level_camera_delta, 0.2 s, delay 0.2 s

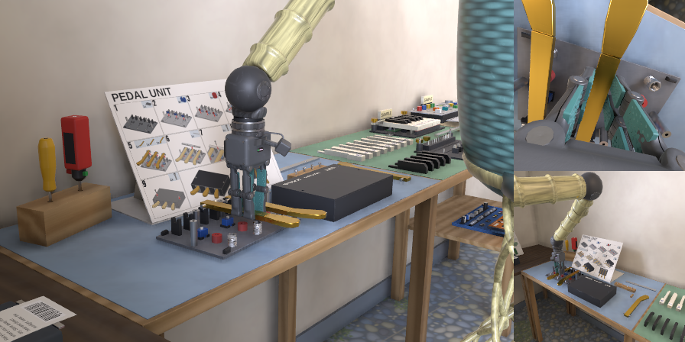R -15 371 1135, 0 100 0, -59 0 -81, 24. Camera 432, 0 26 97, 100 0 0

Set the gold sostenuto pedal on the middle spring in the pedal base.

R500508500500500500491
